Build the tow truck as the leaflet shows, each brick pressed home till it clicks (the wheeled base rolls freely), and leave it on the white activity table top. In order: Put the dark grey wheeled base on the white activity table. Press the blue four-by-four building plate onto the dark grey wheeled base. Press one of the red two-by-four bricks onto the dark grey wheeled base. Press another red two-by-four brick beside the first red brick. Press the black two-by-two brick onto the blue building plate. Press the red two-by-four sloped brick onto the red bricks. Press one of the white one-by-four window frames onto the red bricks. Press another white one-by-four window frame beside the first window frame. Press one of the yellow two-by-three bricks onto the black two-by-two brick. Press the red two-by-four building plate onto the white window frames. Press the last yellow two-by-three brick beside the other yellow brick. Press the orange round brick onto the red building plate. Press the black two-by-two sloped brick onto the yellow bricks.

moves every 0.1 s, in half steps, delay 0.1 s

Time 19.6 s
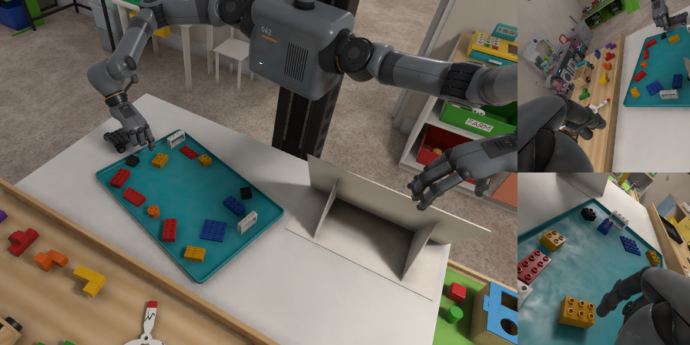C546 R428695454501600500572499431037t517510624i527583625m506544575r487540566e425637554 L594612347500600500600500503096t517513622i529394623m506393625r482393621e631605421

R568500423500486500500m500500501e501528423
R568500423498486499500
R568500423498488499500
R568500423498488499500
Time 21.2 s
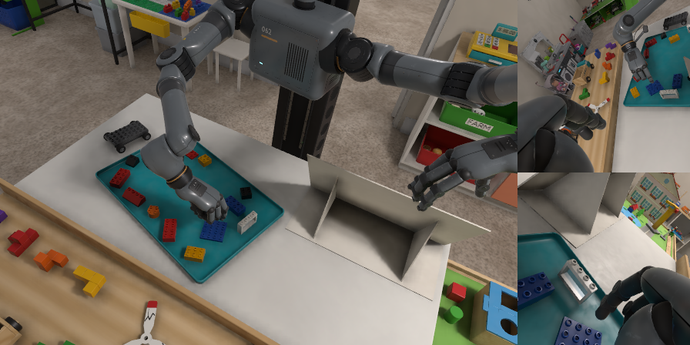C546 R485695388502600500593498464033t517512624i527580625m506544575r487540567e454642482 L595612347500600500600500503096t517513622i529394623m506393625r482393621e631605421

hold
hold
hold
R501518504500498500500
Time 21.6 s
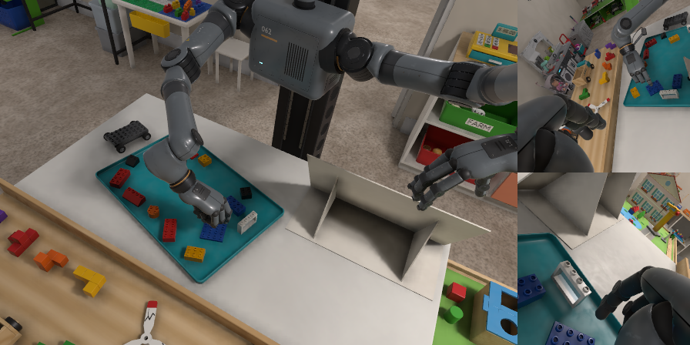C546 R487695386502600500594498465033t517512624i527580625m506544575r487540567e457641479 L594612347500600500600500503096t517513622i529394623m506393625r482393621e631605421

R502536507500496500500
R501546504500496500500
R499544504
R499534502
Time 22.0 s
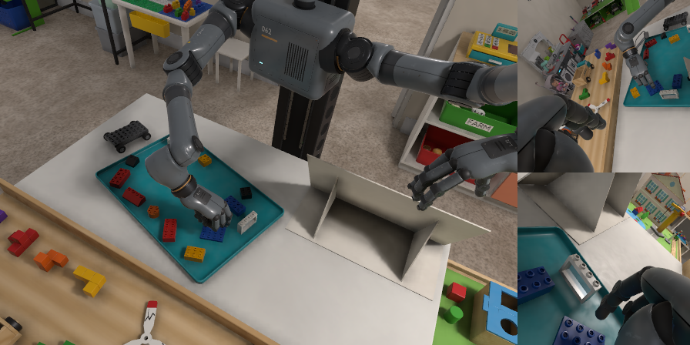C546 R487702387503600500594497467033t517512624i527580625m506544575r487540567e459644479 L594612347500600500600500503096t517513622i529394623m506393625r482393621e631605421

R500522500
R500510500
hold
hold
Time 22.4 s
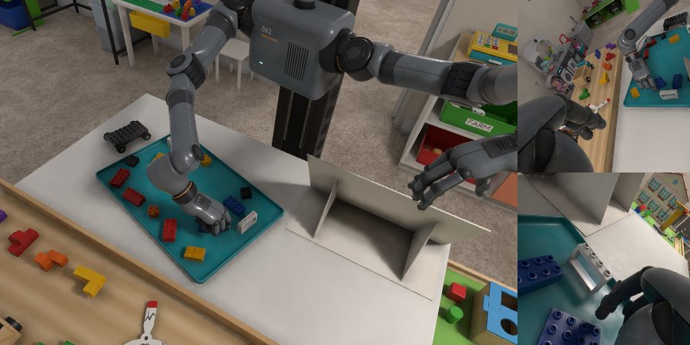C546 R487706387502600500594498467033t517512624i527580625m506544575r487540567e461645479 L594612347500600500600500503096t517513622i529394623m506393625r482393621e631604421

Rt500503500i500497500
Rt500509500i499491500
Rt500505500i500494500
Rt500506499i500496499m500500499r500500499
